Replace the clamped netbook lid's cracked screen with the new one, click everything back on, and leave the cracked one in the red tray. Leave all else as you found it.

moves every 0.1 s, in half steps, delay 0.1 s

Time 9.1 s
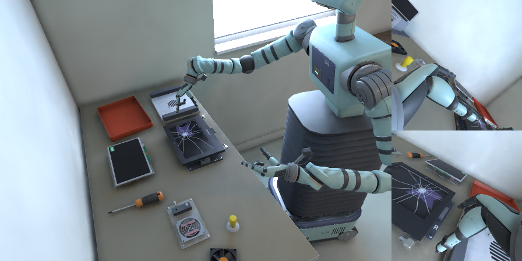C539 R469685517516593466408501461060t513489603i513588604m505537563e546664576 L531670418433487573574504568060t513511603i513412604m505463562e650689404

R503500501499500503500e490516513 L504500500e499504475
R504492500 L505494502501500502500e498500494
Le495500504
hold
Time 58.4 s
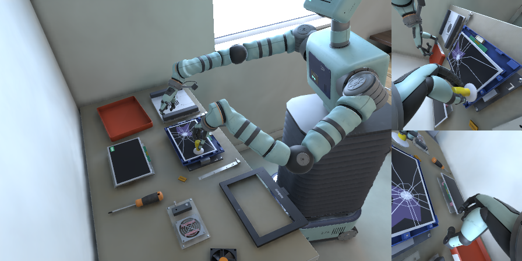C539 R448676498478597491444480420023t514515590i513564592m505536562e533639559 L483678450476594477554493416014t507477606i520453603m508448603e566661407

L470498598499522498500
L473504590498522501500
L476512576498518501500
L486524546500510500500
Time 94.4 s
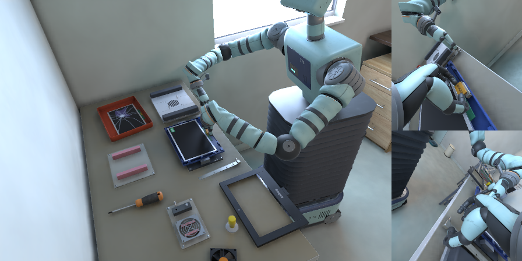C539 R491694525502600495539495408023t514515590i514564592m505536562e521656606 L493692482500600502537502407014t515480591i514443592m505464557e562668427

hold
L500498500
L497500499
L500504500
L503506501
L502504499t499498499
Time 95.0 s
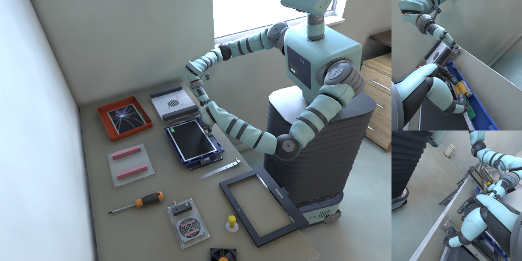C539 R491694525502600495539495408023t514515590i514564592m505536562e521656606 L492693482500600502537502407014t515480591i514443592m505464557e562668427

hold
hold
hold
L502500499499502498500t499499500i500502500
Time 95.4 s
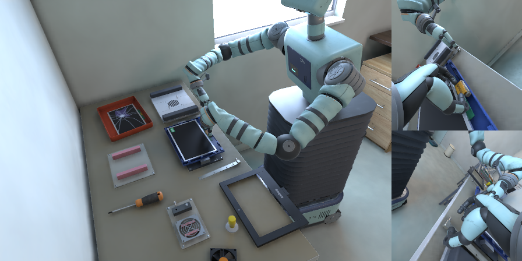C539 R491694525502600495539495408023t514515590i514564592m505536562e521656606 L492694482500600502537502407014t515480591i514442592m505464557e562668427

Lt501500500i500500501
Lt500501500i500499500
Lt500502500i500498500
Lt500503500i500497500
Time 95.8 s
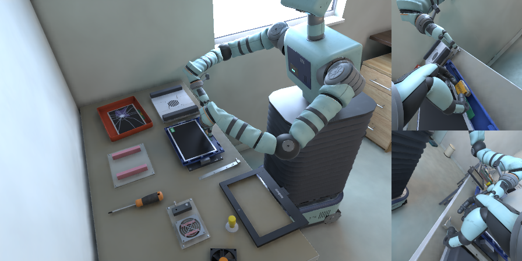C539 R491694525502600495539495408023t514515590i514564592m505536562e521656606 L492694481500600502536502407015t515480591i514442592m505464557e562668428

Lt499504500i499496500
Lt499504500i499495500m500500502
Lm500500504
hold
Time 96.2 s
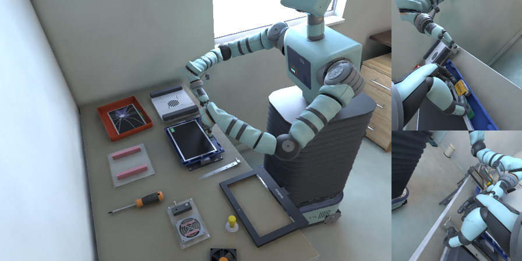C539 R491694525502600495539495408023t514515590i514564592m505536562e521656606 L492694481500600502536502407021t514484591i514438592m505464557e562668428

Lm500500503
L503494501
L503488501
L504484500498498501500m500500501
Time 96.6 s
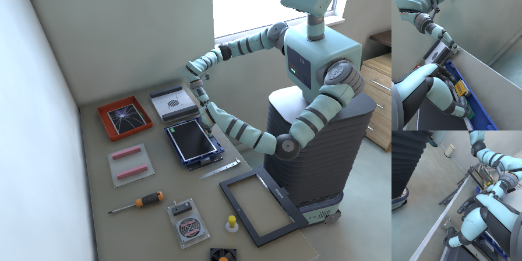C539 R491694525502600495539495408023t514515590i514564592m505536562e521656606 L492693482500600502536502407023t514486591i513436592m505464562e561667427

L506484500496496500500
L506488500496496500500
hold
hold
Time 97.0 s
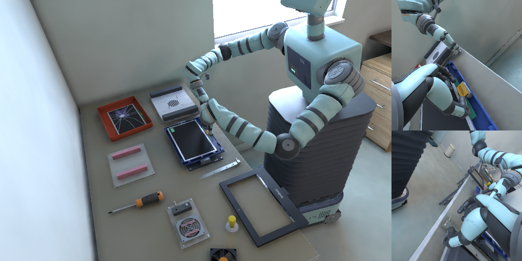C539 R491694525502600495539495408023t514515590i514564592m505536562e521656606 L493691481500600500539499408023t514486591i513436592m505464562e561666426

hold
Lt500495500i500505500
hold
Li501505500
Li501505500
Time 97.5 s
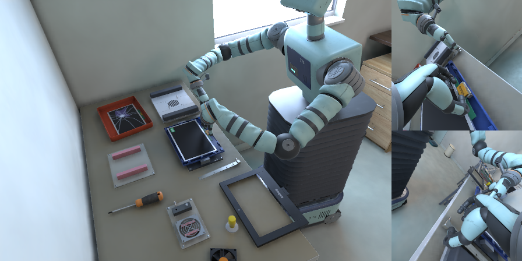C539 R491694525502600495539495408023t514515590i514564592m505536562e521656606 L493691481501600500539499408017t514481591i514440592m505464562e561666427

Li501505500
Lt501498500i501505500
Lt501497500i501505500
Lt500496500i500505500
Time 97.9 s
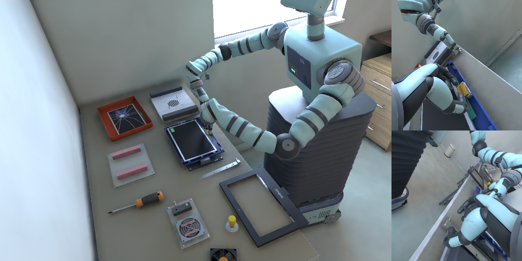C539 R491694525502600495539495408023t514515590i514564592m505536562e521656606 L493691481501600500539499408012t514479591i515446592m505464562e561666427

Lt500496500i500505500
Lt500496500i500505500
Li501506500
Lt501497500i501506500
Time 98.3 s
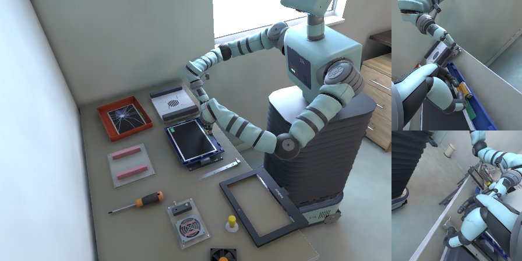C539 R491694525502600495539495408023t514515590i514564592m505536562e521656606 L493691481501600500539499408004t514475591i515452592m505464562e561666427

Lt500497499i500506499
Lt500496500i500504499
Lt500496500
Lt500496500
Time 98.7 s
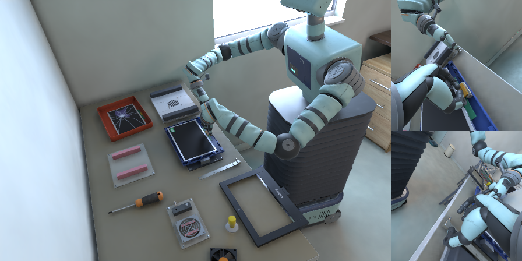C539 R491694525502600495539495408023t514515590i514564592m505536562e521656606 L493691481501600500539499408000t515472591i516457592m505464562e561666427

L504500499t500495500
L504506499t500495500
L502512499t500495500
L503516501t500500499
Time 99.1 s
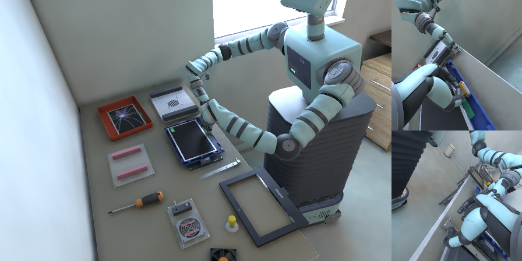C539 R491694525502600495539495408023t514515590i514564592m505536562e521656606 L493693481500600500539499408000t515467591i516457592m505464562e562667427

L503518501t501498498i501503498m500500499
L502524499t501496498i501505498m500500498e503518514
L502526499t501494498i501506498m500500497
L504526499
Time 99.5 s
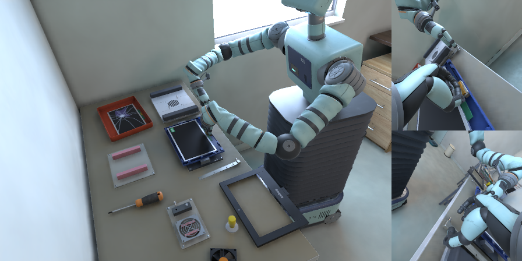C539 R491694525502600495539495408023t514515590i514564592m505536562e521656606 L493694482500600500539500408000t515467589i517458589m505464561e562669428

Lm500500497
hold
Lm500500497
hold
Lm500500497
hold
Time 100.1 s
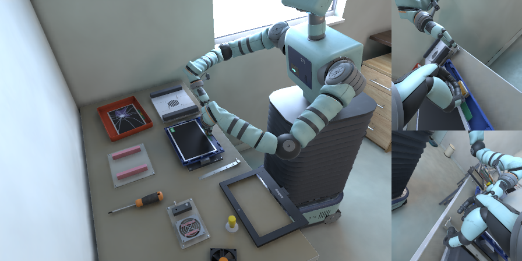C539 R491694525502600495539495408023t514515590i514564592m505536562e520656606 L493694482500600501539500408000t515467589i516458589m505464556e562669428

Lm500500498
L503512497t500496500i500503500
L503492497t500504502i499493502m500500502
L512472487t499514502i497482502m500500504
L525454471t499518501i497479501
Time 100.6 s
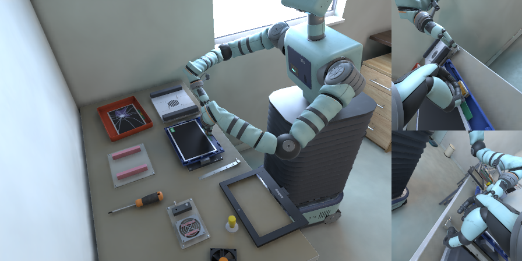C539 R490695525502600495539495408023t514515590i514564592m505536562e520656606 L493693481501600500539500408000t514468590i516455591m505464555e562667426

L541456452503498501500
L554476434t499509501m500500505
L558492424503500501500t500503500
L557498422503500501500
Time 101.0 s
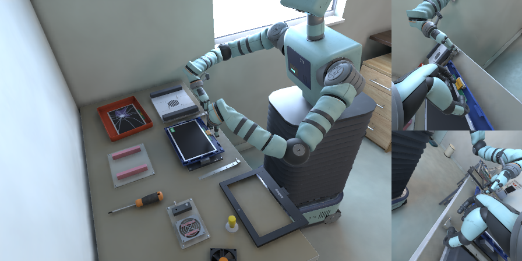C539 R491694525502600495539495408023t514515590i514564592m505536562e521656606 L500686472500600501540501408021t513484591i513437591m505464559e569666417

L559500421503498501500e570506453
L559498421504498499500e572504459
L558504424504500499500
L555514427502500499500
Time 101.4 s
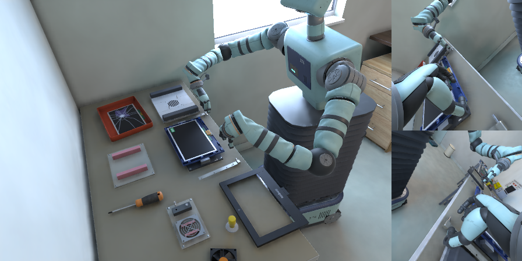C539 R491694525502600495539495408023t514515590i514564592m505536562e521656606 L514686452498600503541504409022t513485591i513436591m505464562e589666404

L543526445
L521538472500500500500
L508534493
L502516499
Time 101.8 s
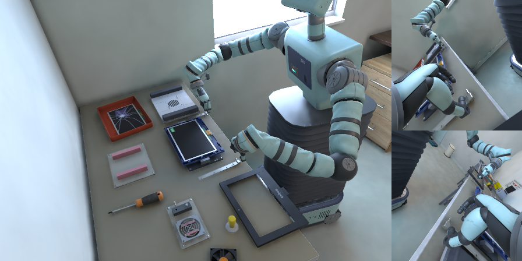C539 R491694525502600495539495408023t514515590i514564592m505536562e521656606 L521693442498600504541505409022t513485591i513436591m505464562e598669402

hold
hold
hold
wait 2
L501496504
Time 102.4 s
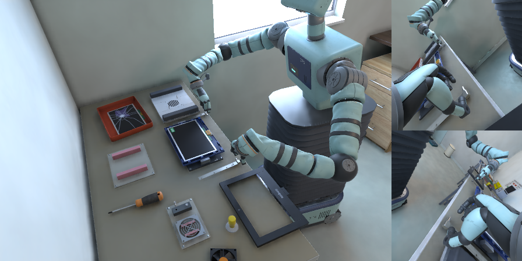C539 R491694525502600495539495408023t514515590i514564592m505536562e521656606 L521694442498600504541505409022t513485591i513436591m505464562e598669402

hold
hold
hold
R501514502 L501514502
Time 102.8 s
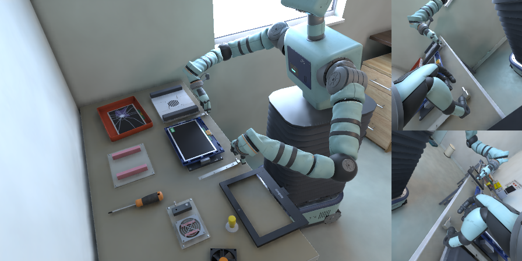C539 R491694525502600495539495408023t514515590i514564592m505536562e521656606 L521694443498600504541505409022t513485591i513436591m505464562e598669402

R500528504 L499530503
R499530503 L499532503
R501526502 L503524501
L503512501
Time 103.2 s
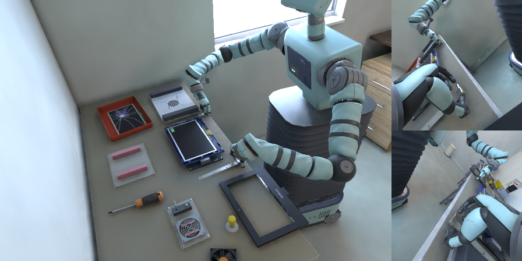C539 R490701525502600495539495408023t514515590i514564592m505536562e522660605 L521701443498600504541505409022t513485591i513436591m505464562e599672404

R503500501
R503498501
hold
R501498502500498500500t500502500i500497500 Lt500497500i500503500
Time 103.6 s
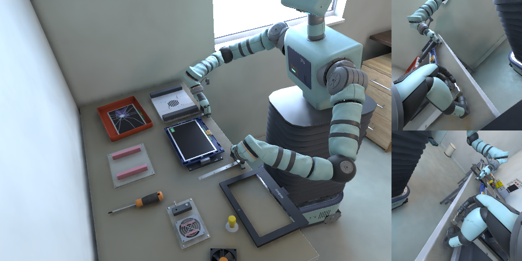C539 R490701525502600495539495408023t513515590i514564592m505536562e522660605 L521701443498600504541504409022t514485591i513436591m505464562e599672404

Rt500504500i500495500 Lt501495500i501505500
Ri500495500
Rt501503501i501495500 Li500505500
Ri501495500 Lt500498500i500505500
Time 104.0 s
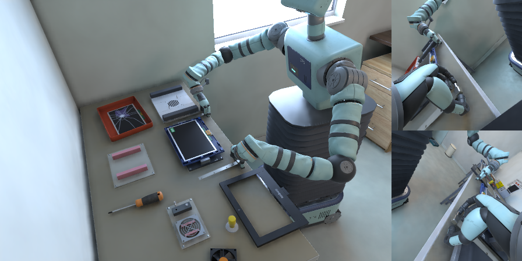C539 R490701525502600495540495409017t514518590i514558592m505536562e522660605 L521701443498600504541504409016t514481591i514441591m505464562e599672404

Rt501503500i501495500 Lt500498500i501505500
Rt500503500i500495500 Lt499500499i500502499
Rt500504500i500495500 Lt500496498i501505497m500500498
Rt500504500i500495500 Lt500492497i501508496m500500497
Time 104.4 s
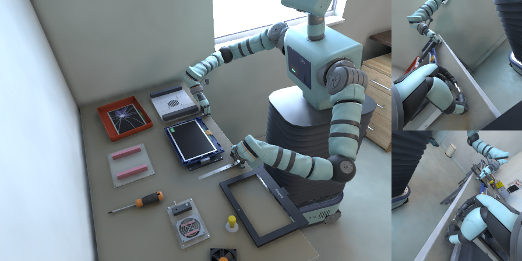C539 R490701525502600495540495409011t514521590i515553592m505536562e522660605 L521701443498600504541504409014t514481590i514444591m505464562e599672404

Ri501495500 Lt501490497i502508496
Rt501504500i501495500 Lt501489497i502510497m500500497
Rt500500499i500499500 Lm500500497
Rt500503498i500496497m500500499
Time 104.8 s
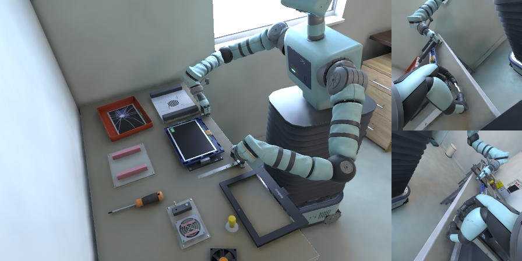C539 R490701525502600495540495409007t514524591i515549593m505536562e522660605 L521701443498600504541505409013t514479591i515444591m505464558e599672404

Rt500507497i501493495m500500497 Lt501489496i501510496m500500497
Rt501511496i502490494
Rt501509496m500500497
R503496501t501511495i502489494m500500497 Lm500500498
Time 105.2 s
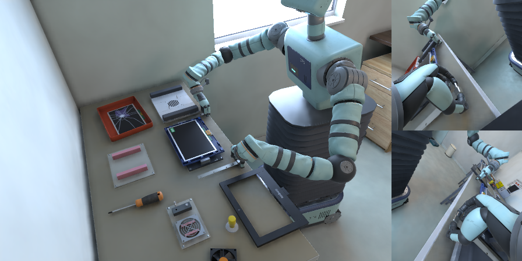C539 R490701525502600495540495409005t514525590i515549592m505536559e522660605 L521701443498600504541504409012t514479591i515444591m505464556e599672404

R503490501 L503490501
R502480499m500500497 L503482501
R501462497 L501468502m500499499e490492497
R498448490 L498458505
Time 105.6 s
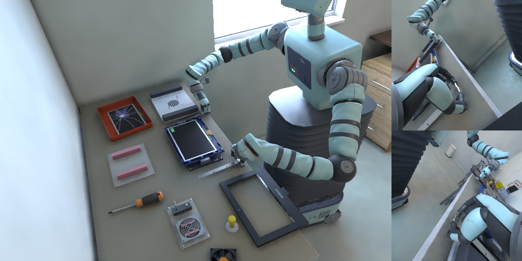C539 R490697525502600495540495409005t515525590i515549592m506536556e521658605 L521698443498600504541505409013t514479591i514444591m505463554e598671404

R494452462500502504500t501510495i502488493m500500498 L485454523
R489466433497502508500 L472456543499502503500
R488486436 L462472558498504505500
R493502455497500503500m500501499 L459490561498504505500
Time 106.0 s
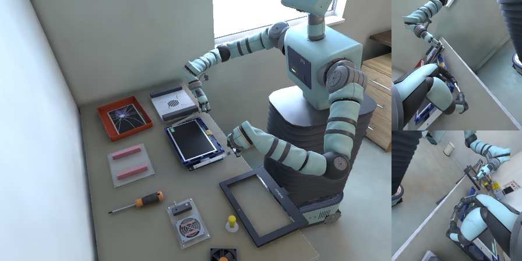C539 R488690515499600494539495408005t516525591i521548593m506536554e518655599 L516690449497600503540504408013t514479591i514444591m505463553e592668404

R496504480 L470502548498504505500
R496502495 L482508531
L492508514
hold
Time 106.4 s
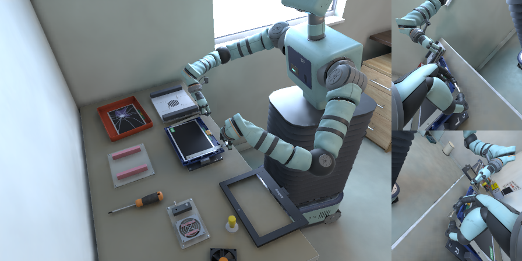C539 R488691511498600493539495408005t517525590i522548592m506537553e517656594 L511691459495600502537504407013t514479591i514444591m505463553e584669409

hold
R497500499
L500498500
Rt500510495
L499498498
Ri495488492
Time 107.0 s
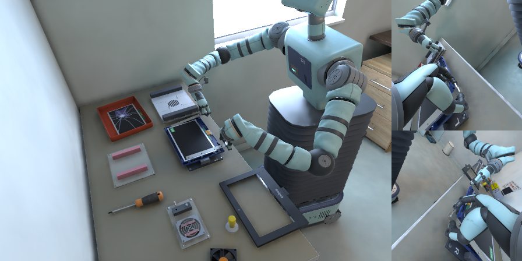C539 R488691511498600493539495408005t517525590i522548592m506537553e517656594 L510692458494600502538504407013t514479591i514444591m505463553e583670409

hold
L500498500
hold
Ri499489494 Lt502489495m500499499
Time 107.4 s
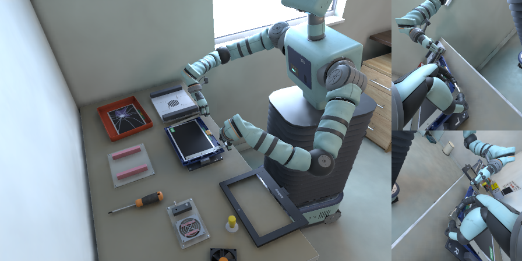C539 R487691511498600493539495408001t518527589i518545590m506537553e517656594 L510692458494600502538504407013t514479591i514444591m505463553e583670409

R503498503t499507498i500495499m500501499
R509496505499500503500
R510496505497500508500t498498503i499503504m500499509
R506496504494500513500t498503502i499502502
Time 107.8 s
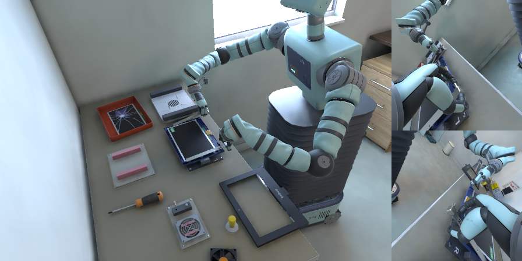C539 R488692511496600493540495408000t516532589i517540589m506538553e517656596 L510692458494600502538504407013t515479591i514444591m505462552e583670409

R501496504493500516500
R500496500493500516500t499505500
R499496498494500513500t500501500
Rt501504497i501495497m500500499
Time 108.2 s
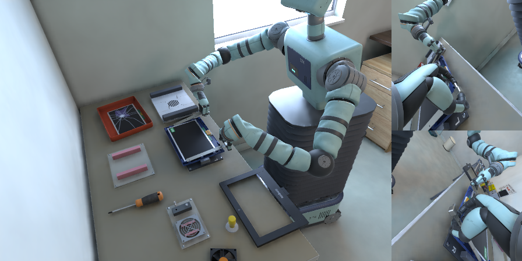C539 R487691511485598488540495409000t514533591i516543591m506536562e519658599 L510692458495600502538504407013t515479591i514444591m505462552e583670409

R501496502499500503500t502508495i502491495m500500497
Rt501510493i502490493
Rt501510494i502491494m500500497
R503500501501500497500i502491494m500500497
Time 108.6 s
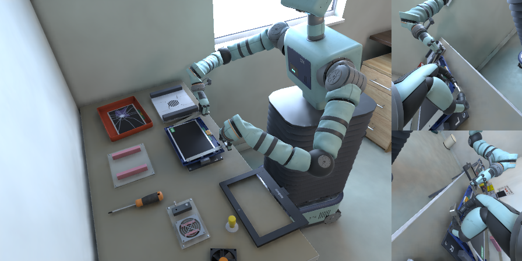C539 R487691511483598487540495409000t515534590i516542591m506537559e519658599 L510692458495600502538504407013t515479591i514444591m505462552e583670409

R502506499503500492500
R500510500505500490500m500500497
R500510500506500487500
R500512500506500487500m500500498
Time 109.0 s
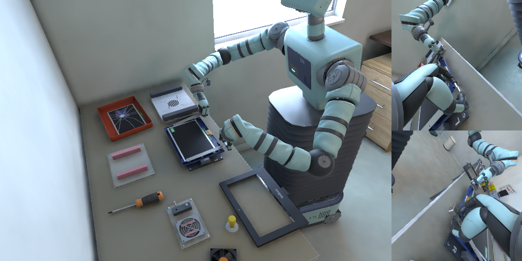C539 R487693511489599490540495408000t515534590i516542591m506537556e518658596 L510692458495600502538504407013t515479591i514444591m505462552e583670409

R500512500506500487500m500500498
R500512500506500489500
R500510500505500490500m500501498
R503508501503500492500
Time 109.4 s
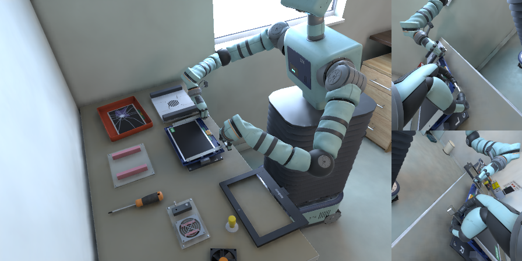C539 R487697511499600494540495408000t515534590i516542591m506537554e517658593 L510692458494600502538504407013t515479591i514444591m505462552e583670409

R503502501i502491494
hold
R501496502500500500500
Rt501506497i501494497m500501498
